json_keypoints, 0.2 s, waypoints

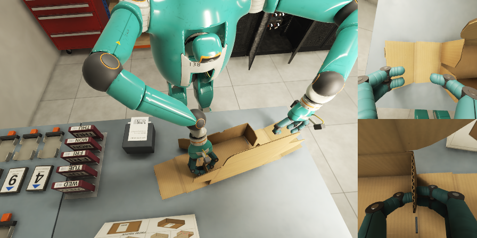R 532 -127 31, 50 3 -86, 6 -100 0, 0, tips 0 -11 130, 12 5 130, -12 4 131. L 490 214 96, 13 -18 -98, 2 -98 19, 45, tips 0 32 130, 12 -30 131, -12 -31 131. Base. Camera 690 -252 717, -52 12 -85, 27 96 -3
{"right": {"points": [471.1, -130.8, 134.3, 531.1, -117.0, 30.8, 532.2, -137.0, 30.7], "thumb": [0.0, -10.7, 129.8], "index": [11.5, 4.6, 130.4], "middle": [-11.5, 4.1, 130.9]}, "left": {"points": [474.3, 235.8, 212.9, 490.5, 182.2, 101.9, 488.9, 246.1, 89.8], "thumb": [0.0, 31.5, 129.5], "index": [11.5, -30.4, 130.6], "middle": [-11.5, -31.1, 130.8]}, "base": [0.0, 0.0, 0.000]}

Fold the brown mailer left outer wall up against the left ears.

{"right": {"points": [470.7, -130.2, 131.3, 530.2, -116.6, 27.6, 531.4, -136.5, 27.5], "thumb": [0.0, -1.6, 124.4], "index": [11.5, -0.4, 128.3], "middle": [-11.5, -4.4, 125.2]}, "left": {"points": [484.3, 302.5, 144.5, 488.3, 240.5, 36.9, 485.7, 303.2, 20.2], "thumb": [0.0, 30.8, 129.4], "index": [11.5, -30.2, 130.3], "middle": [-11.5, -30.8, 130.7]}, "base": [-0.4, -0.1, 0.000]}
